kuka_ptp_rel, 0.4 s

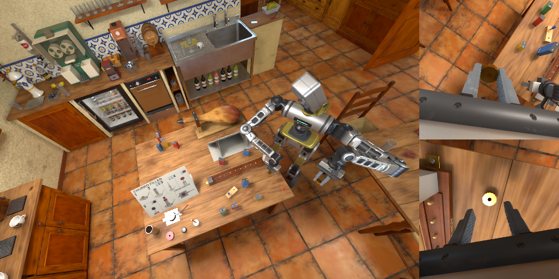R joints 71 19 -95 100 -110 83 -91, 376 -22 71, 0 0 -100, 12 99 0, 50. L joints 113 65 -79 119 -88 92 48, 430 248 412, 50 -7 -87, -14 -99 0, 27. Torso joints 484. Base. Camera 980 111 1421, -33 -44 -83, -65 75 -14

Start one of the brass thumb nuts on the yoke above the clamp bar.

R: PTP_REL {A1 -0.98, A2 -0.02, A3 -0.68, A4 -0.65, A5 -0.89, A6 -1.04, A7 -0.57}
L: PTP_REL {A1 0.05, A2 -0.07, A3 0.05, A4 -0.12, A5 0.11, A6 0.05, A7 0.02}
L: GRIP(0.0)
